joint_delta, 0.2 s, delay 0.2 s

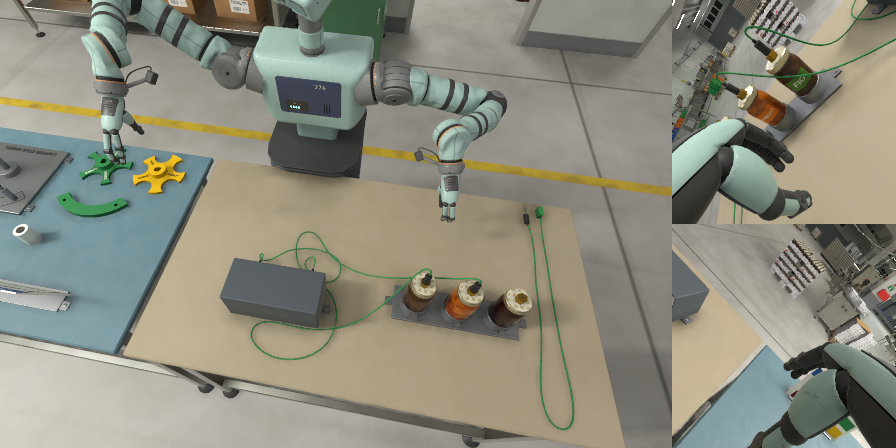R joints 23 126 -1 116 128 -67 52, 420 -359 317, 0 0 -100, 100 0 0, 81, tips 13 -10 103, 18 89 104, 3 90 105. L joints -19 74 33 139 87 -100 74, 339 422 133, -1 11 -99, -98 -21 -2, 32, tips 13 -17 104, 18 -62 106, 3 -62 106. Torso joints 261. Base. Camera 936 216 916, -54 -8 -84, -17 99 1

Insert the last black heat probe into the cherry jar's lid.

R499500500500499500500500 L411411609429476454524501t500500500i500500500m500500500 B500500500
